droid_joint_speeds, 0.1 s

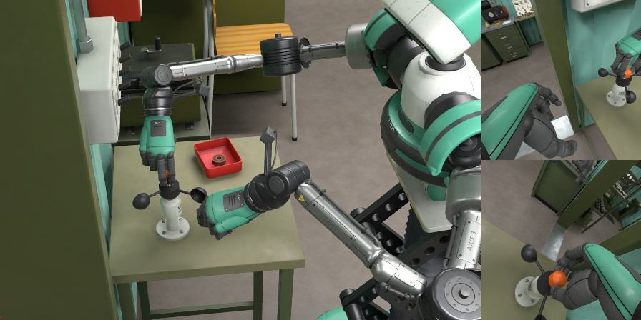R joints 73 28 -58 63 94 -80 -58, 587 -110 169, -1 0 -100, 9 100 0, 21, tips 15 30 124, 24 67 125, 6 67 125, -10 43 56, -22 42 51. L joints 57 62 -45 122 66 -67 60, 487 145 248, -2 -41 -91, -100 2 1, 44, tips 15 -6 124, 15 -87 126, 6 -44 74, -10 -40 66, -21 -40 59. Torso joints 285. Base. Camera 588 1137 1176, -10 -78 -62, -99 14 0

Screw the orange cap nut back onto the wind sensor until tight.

[-0.04, -0.01, 0.00, -0.02, -0.01, 0.03, -0.03, 0.93, -0.004, -0.010, 0.005, 0.000, 0.000, 0.000, 0.000, 0.010, 0.001, 0.000, 0.000, 0.000, 0.000, 0.000, 0.000, 0.00, 0.00, 0.00, 0.00, 0.00, 0.00, 0.00, 0.53, 0.000, 0.000, 0.000, 0.000, 0.000, 0.000, 0.000, 0.000, 0.000, 0.000, 0.000, 0.000, 0.000, 0.000, 0.000, 0.000, 0.000, 0.000, 0.00]
